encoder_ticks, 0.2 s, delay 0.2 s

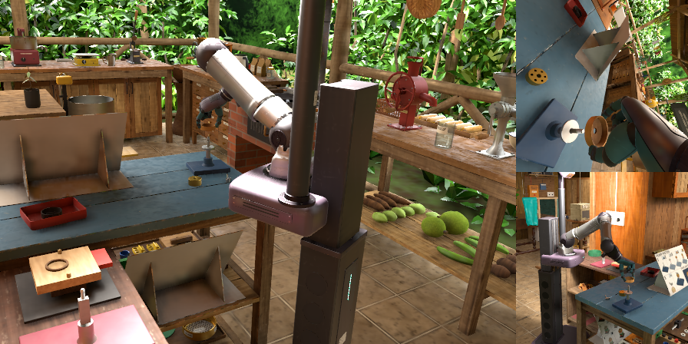R joints 4 59 -61 79 97 79 -141, 608 -289 187, 33 -26 -91, 61 79 0, 33, tips 15 14 124, 16 80 125, 6 45 63, -10 42 56, -22 42 51. Torso joints 741. Base. Camera -553 1037 626, 53 -78 -34, -81 -58 5
2097,2718,1349,2945,3148,2944,439,33,15,14,124,16,80,125,6,45,63,-10,42,56,-22,42,51,741,0,0,2048

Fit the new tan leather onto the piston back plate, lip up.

2097,2733,1348,2950,3164,2944,427,18,16,32,121,17,63,123,6,45,63,-10,42,56,-21,41,52,741,0,0,2048
